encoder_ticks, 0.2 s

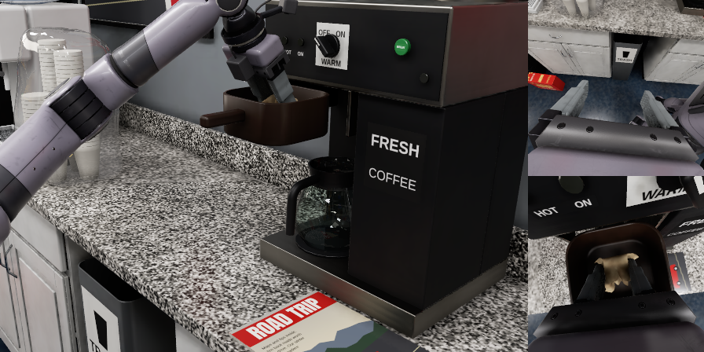R joints 112 14 53 63 103 102 -32, 422 -639 1276, 36 -37 -86, -71 -71 0, 43. L joints 88 101 -42 127 -52 77 -13, 311 314 1214, 54 -52 -67, -75 -66 -9, 94. Torso joints 384. Camera -523 -677 1471, 94 6 -33, 6 -100 1
3317,2202,2652,2766,3221,3204,1680,43,3052,3203,1570,3498,1460,2924,1901,94,384

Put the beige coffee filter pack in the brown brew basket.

3284,2189,2667,2815,3228,3196,1657,42,3052,3205,1569,3499,1461,2924,1899,94,384
